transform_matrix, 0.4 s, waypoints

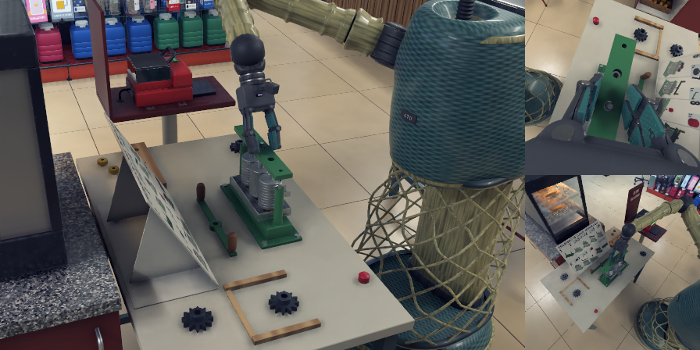R 688 -6 211, 10 53 -84, 98 -18 0, 44. Base. Camera 1485 1159 969, -48 -71 -51, -84 54 4
matrix: 0.151 0.984 0.096 0.688 0.829 -0.179 0.530 -0.006 0.538 -0.001 -0.843 0.211; gripper: 0.044
base: 0.000 0.000 0.000

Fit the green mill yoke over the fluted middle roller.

matrix: 0.138 0.986 0.091 0.688 0.832 -0.166 0.530 -0.007 0.538 0.002 -0.843 0.204; gripper: 0.030
